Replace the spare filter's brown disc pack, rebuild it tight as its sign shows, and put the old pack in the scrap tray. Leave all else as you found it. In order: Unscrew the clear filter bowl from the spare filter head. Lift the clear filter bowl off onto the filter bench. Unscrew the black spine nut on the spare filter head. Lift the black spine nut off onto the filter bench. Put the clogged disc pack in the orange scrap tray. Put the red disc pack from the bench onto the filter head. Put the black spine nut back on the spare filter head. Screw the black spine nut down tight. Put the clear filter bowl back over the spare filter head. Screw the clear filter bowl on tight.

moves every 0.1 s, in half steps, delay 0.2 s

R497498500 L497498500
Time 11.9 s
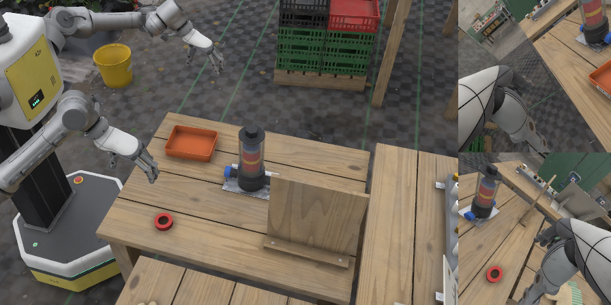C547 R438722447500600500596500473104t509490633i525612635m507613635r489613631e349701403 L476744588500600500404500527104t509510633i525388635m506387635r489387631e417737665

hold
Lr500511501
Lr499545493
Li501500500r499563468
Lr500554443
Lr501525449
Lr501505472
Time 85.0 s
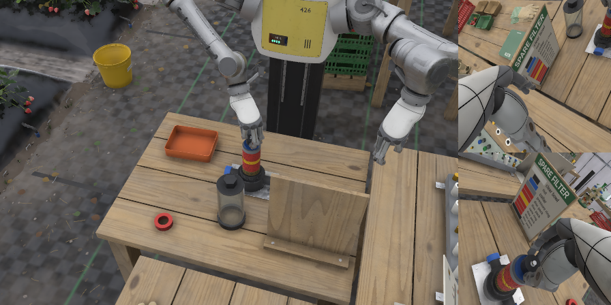C547 R518739492500600500525500403030t515527634i526573636m506573635r489547560e457631551 L609706454530592526566460564104t509510633i526388635m506387635r489457572e672686507

R502498504499602502500i500505500r500497506e582498456
R502500504499606502500t500498500r500497507
R500500503499606502500r500498507e589512456
R499500502500608500500r500499505
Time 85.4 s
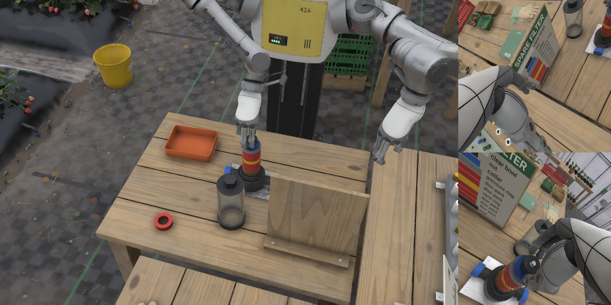C547 R518739491500600499453500412039t514523634i526578635m506578635r489544566e472631543 L609706454530592526566460564104t509510633i526388635m506387635r489457572e672685507

R499498504502608501500m500500501
R499500504502606501500r500500502e556538463
R499500504501608498500
R500500503501608498500
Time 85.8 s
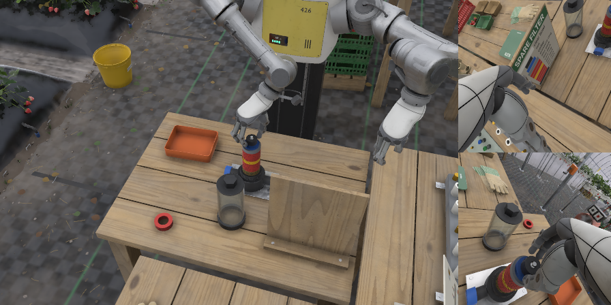C547 R518739491500600499404499474039t514523634i526578635m506578635r489543571e486636535 L609706454530592526566460564104t509510633i526388635m506387635r489457572e672685507

R500500503501606498500
R500500503500606500500e506550477
R499500504500606500500
R499500504501606498500
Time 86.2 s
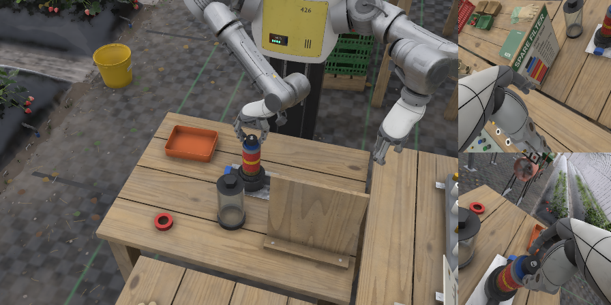C547 R518739491499600499415500552039t514523634i526578635m506578636r489543571e489646529 L609706454530592526566461564104t509510633i526388635m506387635r489457572e672685507

R497500503500606497500e465544490
R497500503500606497500
R497498503500606497500
R499500502500608497500e433518513
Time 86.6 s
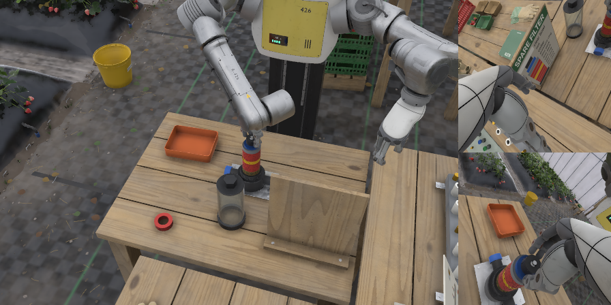C547 R518739492499600500478500598039t514523634i526578635m506578636r489543571e481654528 L609706454530592526566461564104t509510633i526388635m506387635r489457572e672685507

R499500502498606496500
R497498503498606496500
R497498503500608497500
R499498502500608497500e423482548
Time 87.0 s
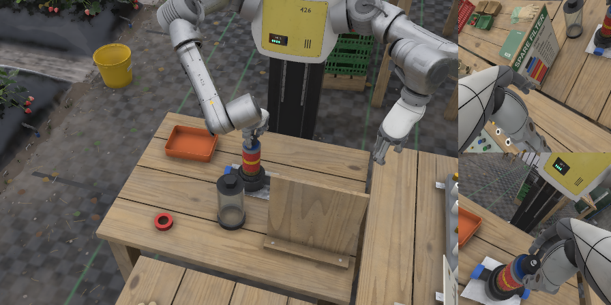C547 R518739492499600500556501583039t514523634i526578635m506578636r489543571e465654533 L609706454530592526566461564104t509510633i526388635m506387635r489457572e672685507

R499498502497606497500
R497496503497608497500
R497496503497606497500
R497498503497594497500
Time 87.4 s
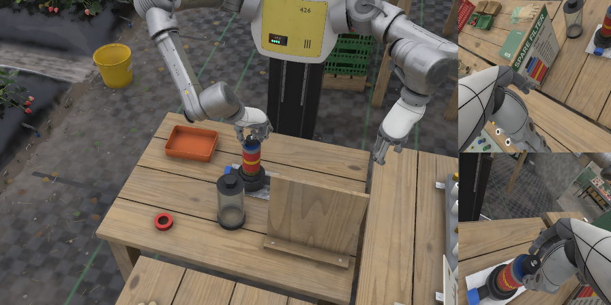C547 R518739492499600500599501516039t514523634i526578635m506578636r489543571e450648545 L609706454530592526566461564104t509510633i526388635m506387635r489457572e672685507

R499496502497580497500
R497496500497562497500
R497498500498544499500
R497500503498522499500
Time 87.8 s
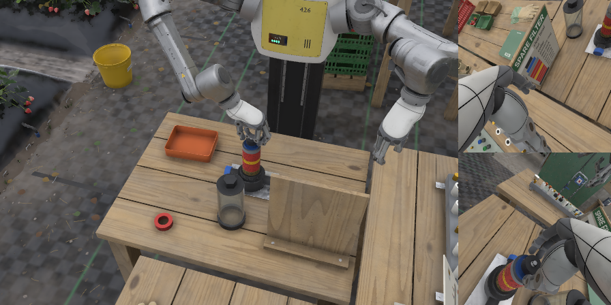C547 R518739492500600500590500457039t514523634i526578635m506578636r489543571e446640552 L609706454530592526566461564104t509510633i526388635m506387635r489457572e672685507

R497498503497506500500
R497498503
hold
hold
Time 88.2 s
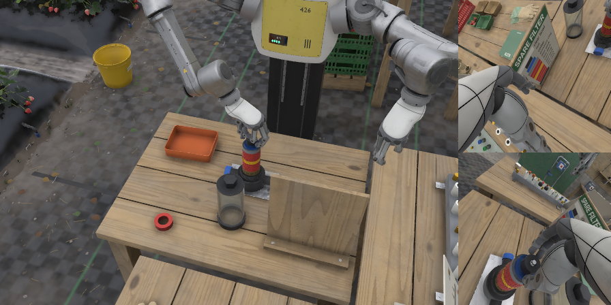C547 R518739491500600499585500448039t514523634i526578635m506578636r489543571e447638553 L609706454530592526566460564104t509510633i526388635m506387635r489457572e672685507

R499498502500500500500
Rt501504500i500496500m500496500
Rt501505500i500495500m500494500
R500500503500498500500t501505500i500495500
R500500503500496500500t501504500i500495500m500496500
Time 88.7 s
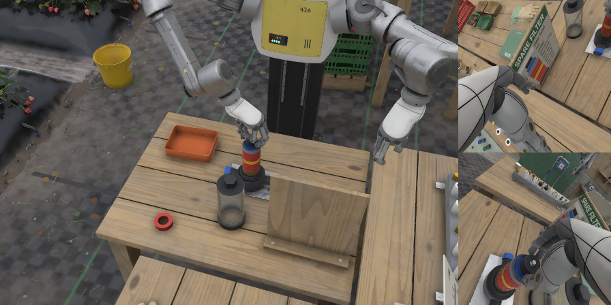C547 R518739491500600500585500448033t514526634i526575635m506575636r489543571e447638553 L609706454530592526566461564104t509510633i526388635m506387635r489457572e672685507

R499498504500494500500t500501500i500499500m500499500
R497498503500488500500t501512497i499495498m500494497r500500499
R497498503500472500500t502524493i498489497m500489495r500500497
R499498502500450500500t503527491i498486496m500487495
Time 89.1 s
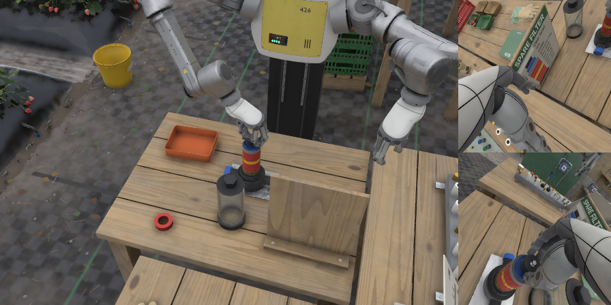C547 R518739491499600500588500453028t515528634i526572635m506572635r489543571e447639553 L609706454530592526566461564104t509510633i526388635m506387635r489457572e672685507

R499498502500426500500t502525491i498487496r500500497
R500498503500406500500t502525492i498487496m500487495r500500497e525546453
R500498503501394498500t502523493m500488496r500500497
R500498503502392501500t501521494i498488497r500500497
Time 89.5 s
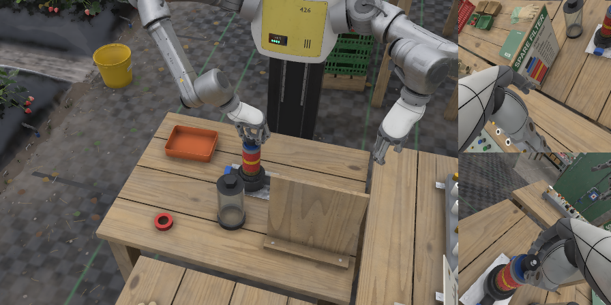C547 R518739491500600499600500504025t515530634i526572635m507571635r489543567e447647547 L609706454530592526565461564104t509510633i526388635m506387635r489457572e672685507

R500498503502392501500t501518495i499490498m500490497r500501497
R499498504502390501500t501516496i499491498m500491497r500501497
R497498503500390503500t500514496i499493498m500493497r500501497e591524448
R497500503499392502500t500512497i498494498
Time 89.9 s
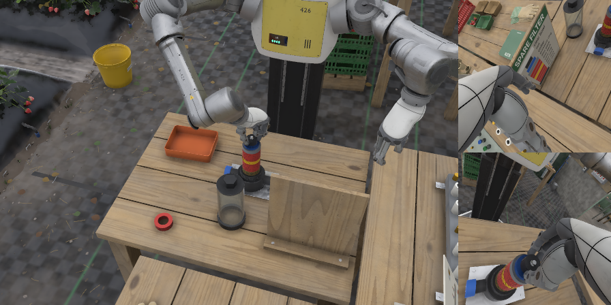C547 R518739491501600500564500577025t515530634i526571635m507571635r489544563e461655535 L609706454530592526566461564104t509510633i526388635m506387635r489457572e672685507

R497500503500392503500t500509498i499495499m500494498r500501498
R497498503500392503500t500510498i499494499e586494477
R499498502500392503500t500513497i499493499m500493498r500502499
R499500502499392502500t500513496i499493498
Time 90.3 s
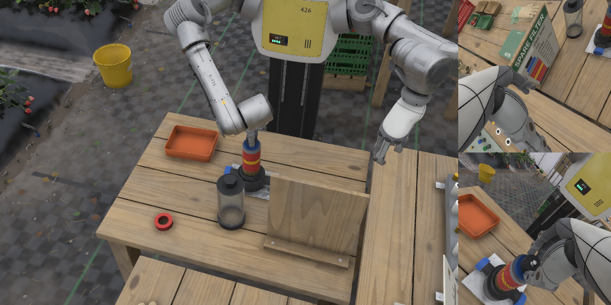C547 R518739492501600500487500599026t515529634i526572635m507571635r489545561e478655528 L609706454530592526566461564104t509510633i526388635m506387635r489457572e672685507

R499500502499392502500t500512497
R496500502499392502500t500510498i499494498m500494498e537460509
R497500500499392502500t500512497m500493497
R499498502499392502500t500514496i499494498
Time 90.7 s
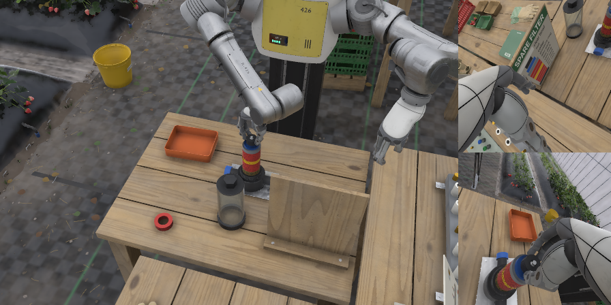C547 R518739492501600500418500558026t515529634i526571635m507571635r489547560e487647529 L609706454530592526566461564104t509510633i526388635m506387635r489457572e672685507

R499498502500392500500t501514496
R497498500500392500500t501515496i499493498m500492497e480458525
R499498502498392499500t501518495i498492498m500491497
R499498502498392499500t501521494i498491498m500491497
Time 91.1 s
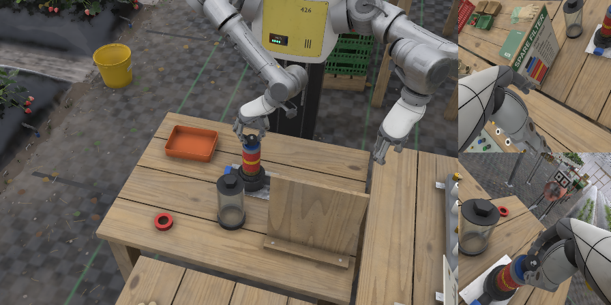C547 R518739492500600501402500478026t515529634i526571635m507570635r489547560e485637534 L609706454530592526566460564104t509510633i526388635m506387635r489457572e672685507

R499498502500392500500t501521494m500490497e440478533
R499500502499394502500t501521494
R499500502498394499500t501520495m500491497
R499500502501394498500t501519495i499492498e411504541
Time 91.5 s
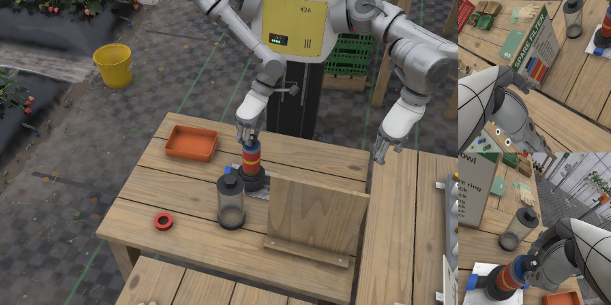C547 R518739491499600500450500413025t515529634i526571635m507570635r489547560e472632542 L609706454530592526566461564104t509510633i526388635m506387635r489457572e672686507

R499500502500400500500t501518495m500492497
R499500504498410499500t500516495i499493498m500493497
R499500504500430497500t500515496i499494498e462506521
R499498504501450498500t500514497m500493498
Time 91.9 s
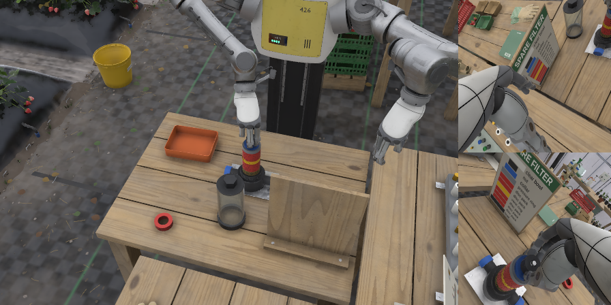C547 R518739492499600500524500403025t515529634i526571635m507570635r489547560e455632550 L609706454530592526566461564104t509510633i526388635m506387635r489457572e672686507

R499496502501470498500t500515496i499492498
R499498502500488497500t500517496i498491498m500491497
Rt500517495i498492498
R500498503t500516496i498493498m500493497
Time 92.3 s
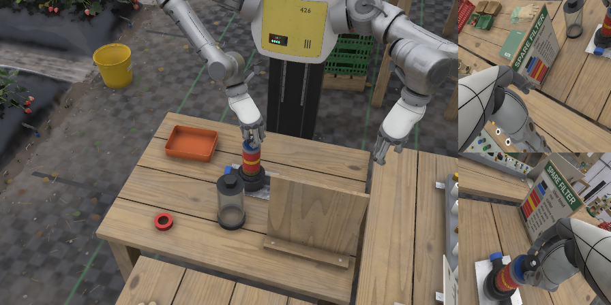C547 R518739491500600500548500412025t515529634i526571635m507570635r489547560e452633553 L609706454530592526566461564104t509510633i526388635m506387635r489457572e672686507

Rt500514496i499493498
R500498503500502500500t500507498i500497499m500497499
R500498503500504500500t500501500i500501500m500500501
R499498504500512500500t500501500m500501500
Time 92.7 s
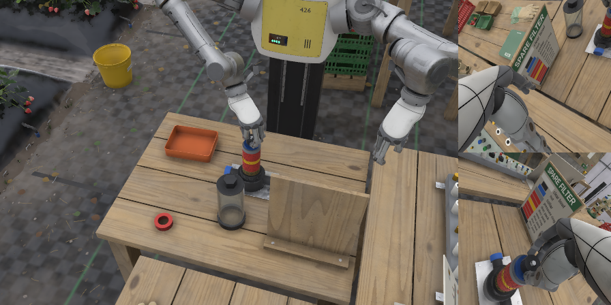C547 R518739491500600500547500412026t515529634i526571635m507570635r489547560e452633553 L609706454530592526566460564104t509510633i526388635m506387635r489457572e672686507

R499498504500524500500t500500499m500501500
R499500504500542500500t500500499i500501500m500501499
R500500503500564500500t500499500i500501500m500501500
R500498503499582502500t499495500i500505500m500505500e558494467
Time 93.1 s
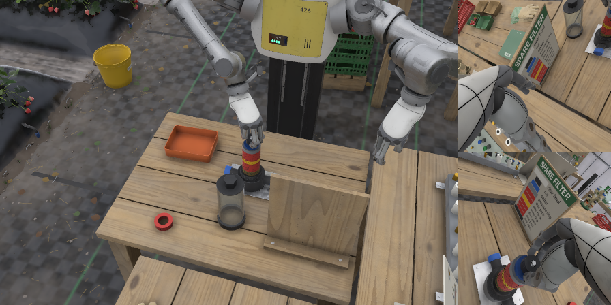C547 R518739492500600500530500405029t515527634i526573635m507572636r489547560e455631551 L609706454530592526566460564104t509510633i526388635m506387635r489457572e672685507

R499498502499598502500t499494500m500506500r500498505
R502498501499604502500t499496500r500497507e590498455
R500500503500606503500t500499500r500497507
R497498503500608503500t500501500r500499506
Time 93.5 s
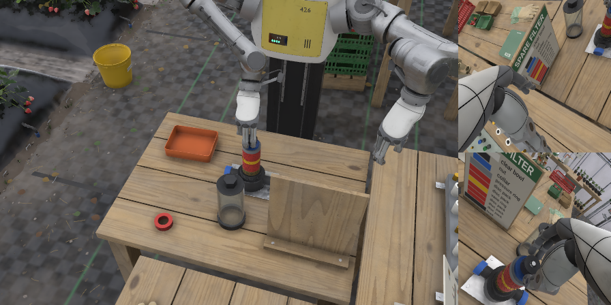C547 R518739491501600500462500408040t514522634i526577635m507578635r489545565e470630544 L609706454530592526566460564104t509510633i526388635m506387635r489457572e672685507

R499498504502606501500e574526462
R499500504502606501500r500500503
R499500504502606501500
R499500504502606501500
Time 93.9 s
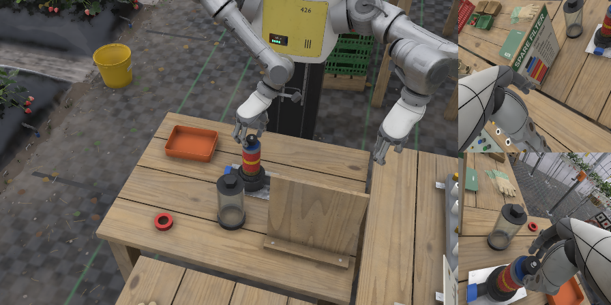C547 R518739491500600499406500465039t514523634i526578635m507578635r489544571e485634536 L609706454530592526566460564104t509510633i526388635m506387635r489457572e672686507

R499500504500606500500e525550469
R497500503500606500500
R499500502501606498500
R500500503501606498500
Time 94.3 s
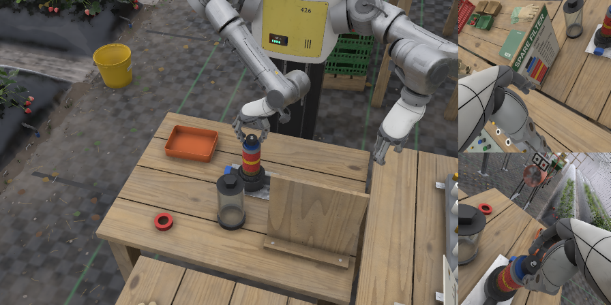C547 R518739491499600499410500543039t514523634i526578635m507578635r489543571e489644530 L609706454530592526566461564104t509510633i526388635m506387635r489457572e672685507

R497500503501606498500e474544487
R497500503500606497500
R499500504500606497500
R497498503500606497500
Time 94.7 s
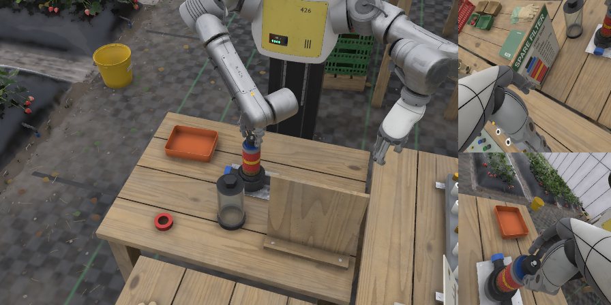C547 R518739491499600500469500595039t514523634i526578635m507578635r489543571e483652528 L609706454530592526566461564104t509510633i526388635m506387635r489457572e672685507

R496498502500608497500e429512518
R497500503500608497500
R497498503500606497500
R497498503498606499500
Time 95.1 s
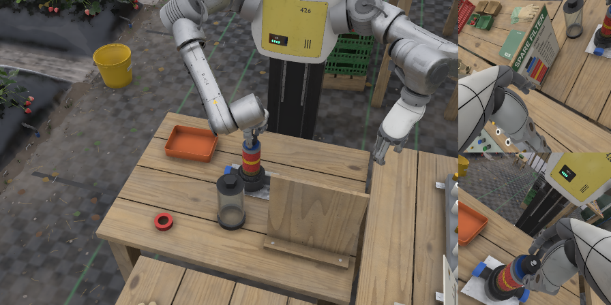C547 R518739491499600500548501588039t514523634i526578635m507578635r489543571e468654532 L609706454530592526566461564104t509510633i526388635m506387635r489457572e672686507

R499498502498608499500e426476551
R499496502498606496500
R497496503497606497500
R497498503497602497500
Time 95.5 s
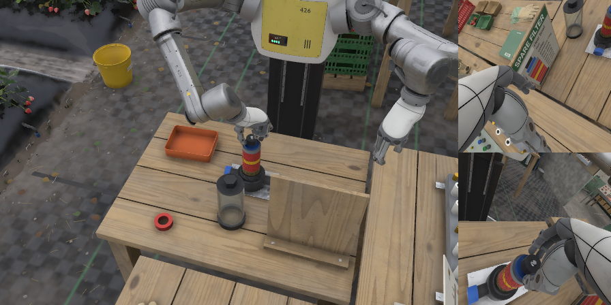C547 R518739491499600501596501527039t514523634i526578635m507578635r489543571e452648543 L609706454530592526566461564104t509510633i526388635m506387635r489457572e672685507

R499498502497590497500
R499498502497572497500
R497498503498552499500
R496498502497532500500
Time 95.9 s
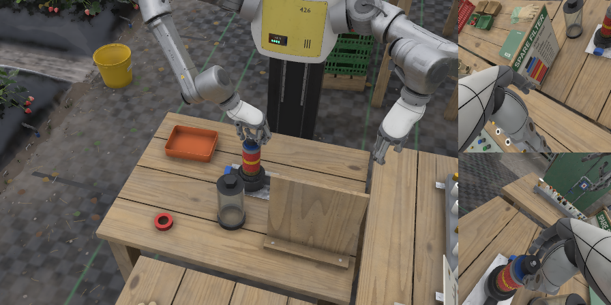C547 R519739491500600501592500461039t514523634i526578635m507578635r489543571e447640552 L609706454530592526566461564104t509510633i526388635m506387635r489457572e672686507

hold
hold
R499498504500500500500
hold
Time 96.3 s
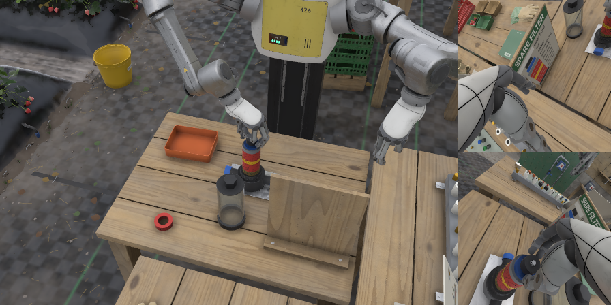C547 R518739491500600500585500448039t514523634i526578635m507578635r489543571e447637553 L609706454530592526566460564104t509510633i526388635m506387635r489457572e672686507

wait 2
R499498502t500501500i500498500m500498500
R499498502500498500500t501504501i500495500m500495500
R499498502500496500500t501507501m500495500
R499498502500496500500t501509500i500495500m500495500
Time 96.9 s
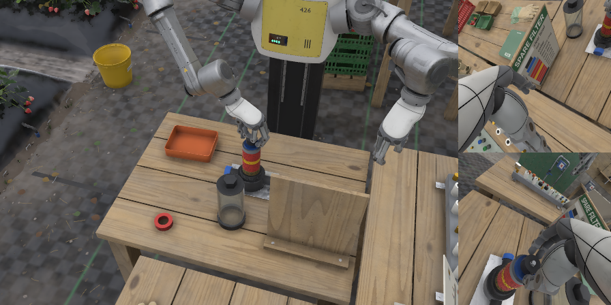C547 R518739491500600500585500448036t514524634i526576635m507576635r489543571e448637553 L609706454530592526566461564104t509510633i526388635m506387635r489457572e672686507

R497498503500490500500t501505500i500495500m500495500
R499498504498482499500t500501500i500498500m500498500
R500498503498462499500t501516495i498493498m500494497r500500499
R499500502500438500500t503531488i497486495m500488494r500500497
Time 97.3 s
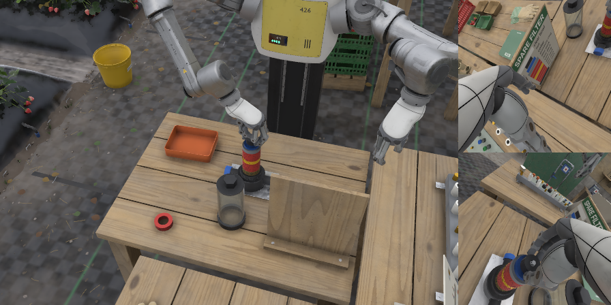C547 R518739491500600500589500455027t515528635i526572636m507571636r489543571e446639553 L609706454530592526566461564104t509510633i526388635m506387635r489457572e672686507

R499500502502416501500t504537485i497483494m499485493e515546459
R500498503502400501500t504534486m499486494r500500497
R500498503500392500500t503534486i498481494m499485494r500500497
R500498503500390500500t503533487r500500497e570540436
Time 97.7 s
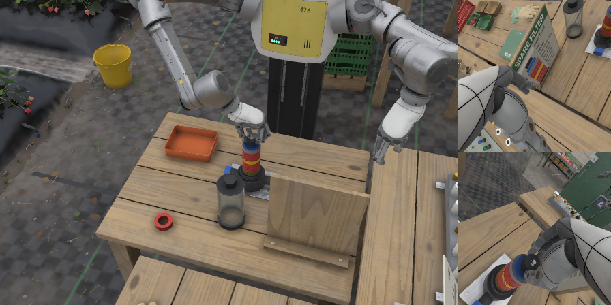C547 R518739491500600500599500514023t515531634i525572635m506570634r489543568e449647545 L609706454530592526566460564104t509510633i526388635m506387635r489457572e672685507

R500498503502392501500t503532488i498482495m500486495r500500497
R500498503502392501500t502530489i498483495m501487495r500501497
R499498504500392503500t502528490i498484495m501489496r500501497
R499500504500390503500t501525491i498486495m500490496r500501497e591510463
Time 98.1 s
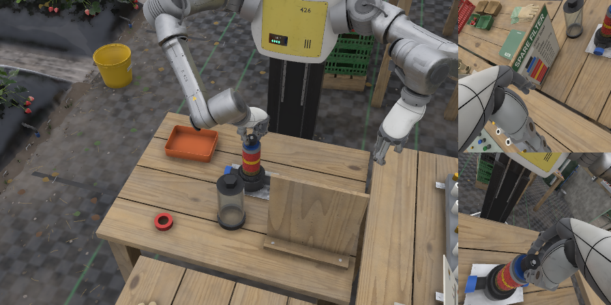C547 R518739491501600500557500583023t515531634i526572636m506570635r489544564e464655533 L609706454530592526566461564104t509510633i526388635m506387635r489457572e672685507

R497500503500390503500t501523492i498487496m500491496
R497498503499392502500t501522493r500501498
R497498503499392502500t501522493e566480492
R496500502499392502500t501525492i498486496m500490496r500502499
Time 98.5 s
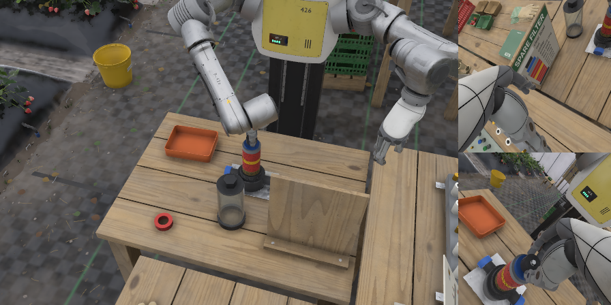C547 R519739491501600500477500597024t515531634i526572635m507570635r489545561e480654528 L609706454530592526566461564104t509510633i526388635m506387635r489457572e672685507

R496500502499392502500t501526491
R496500502499392502500t501527491i498486496m500489496e528460513
R497500500499392502500t502528490
R497498500499392502500t502528490i498485496
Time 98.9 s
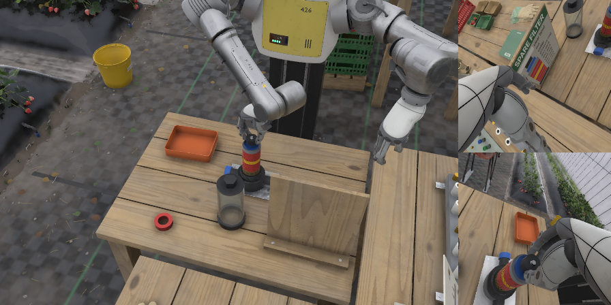C547 R519739492501600500413500548024t515531634i526571635m507570634r489547560e488646530 L609706454530592526566461564104t509510633i526388635m506387635r489457572e672685507

R496498499500394500500t501528490e486456524
R496500499500392500500t501528490
R498500499498392499500t501528490i498487495
R498500499498392499500t501527491i498488496m499491497
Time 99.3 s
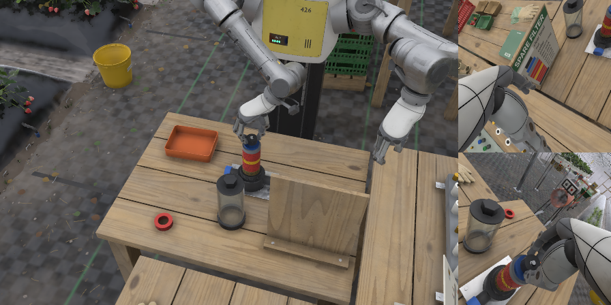C547 R518739492499600500405500468024t515530634i526570635m507569634r489547560e485636535 L609705454530592526566461564104t509510633i526388635m506387635r489457572e672685507

R498500499500392497500t501526491m499492497e430480536
R500500500501392498500t501526491
R499500502498394499500t501526491m500492497
R499500502500394497500t501527491e411508541
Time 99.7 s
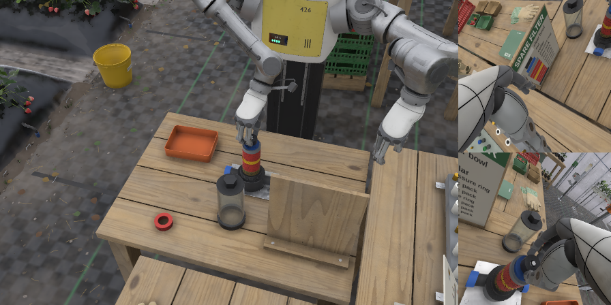C547 R518739491499600501459500409024t515530634i526570635m506569634r489547560e470631543 L609706454530592526566461564104t509510633i526388635m506387635r489457572e672686507

R500500503500404497500t501528491
R499500504501420496500t501528491
R499496504501440496500t501527491
R500490503500460497500t501526491i498486496
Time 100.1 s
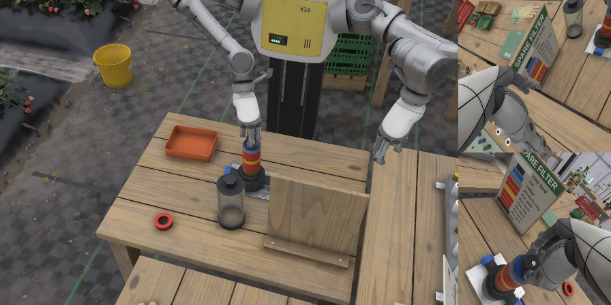C547 R518739492498600500530501405023t515531634i526571635m506569635r489547560e455632551 L609706454530592526566461564104t509510633i526388635m506387635r489457572e672686507

R502490501500480497500t501525492e488506506
R500494500501494496500t501525492i497487496e494504501
Rt500525492i497487496
R500498503t500525492
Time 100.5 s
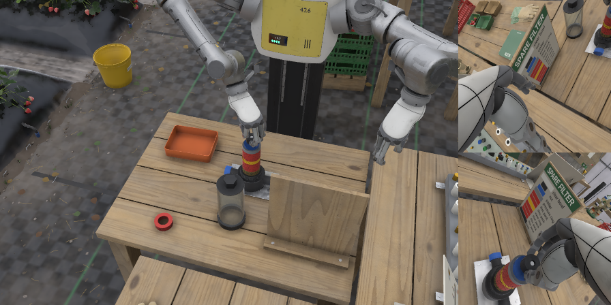C547 R518737491499600500548501412024t515530634i526571635m506569635r489547560e453632553 L609706454530592526566461564104t509510633i526388635m506387635r489457572e672686507

R500494503t500525492m500492497 L495500503500498500500t501496501i500502501m500502500
R500474503498506499500t500525492 L480502509501488498500t501493501i500506501m500505500e489492491
R495452503498510499500t500525492e492484522 L461506517501478496500t502490500i500509500m500508500e485476490
R473446501500514500500t500525492e474490536 L448508523501470493500t502490500i500508499m500510500e479466485
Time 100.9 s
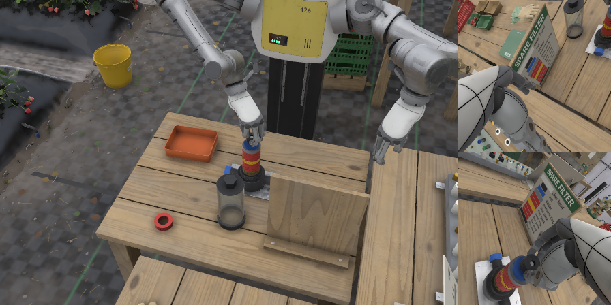C547 R518735491499600500547500412024t515530634i526571635m506569635r489547560e453630554 L607706454530591527563460567100t509506634i526391636m506389635r489457572e672685506

R446456500501518498500t500524492e462496541 L439510528503464493500t501497500i500505499m500505500e468478479
R420478497500520497500t500524492 L429514530504464495500t500497500i500500499m500505500e466482478
R403508496500522500500t500525492 L425522532503464500500t500498500i500503500m500504500e462482477
R411542495500522500500t500525492e452542512 L418530534502466504500t500495500i500502500m500502500r500500499
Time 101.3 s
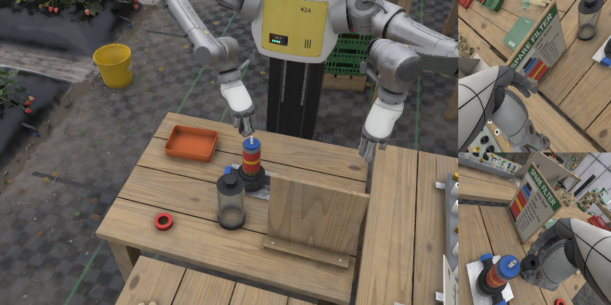C547 R507727491500600500536500407024t515530634i526571635m506569635r489547560e446628563 L594709460526589536542456579084t511499634i526399636m506398635r489457572e666679503

R428568496500520500500t500525492m500491497e462552493 L414538536501468511500t501484500i499509501m500507500r500500497
R441586496500520500500t500525492e483548476 L414546536501474518500t500499500i500501500m500501500r501500500
R454592499499520502500t500525492 L417548536498482524500t499503500
R459594500499520502500t500525492 L419552537496490530500r500500501
